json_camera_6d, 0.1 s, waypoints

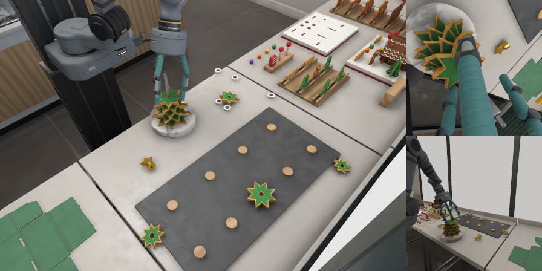R -119 -124 875, -12 89 45, 63 42 -65, 91. Base. Camera 725, -3 -64 -77
{"arm": {"position": [-0.119, -0.124, 0.875], "rotation": [0.767, -0.207, 0.608, 0.631, 0.416, -0.654], "gripper": 0.091}, "base": [0.000, 0.000, 0.000]}

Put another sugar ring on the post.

{"arm": {"position": [-0.121, -0.170, 0.818], "rotation": [0.767, -0.207, 0.607, 0.631, 0.416, -0.655], "gripper": 0.091}, "base": [0.000, -0.001, 0.000]}
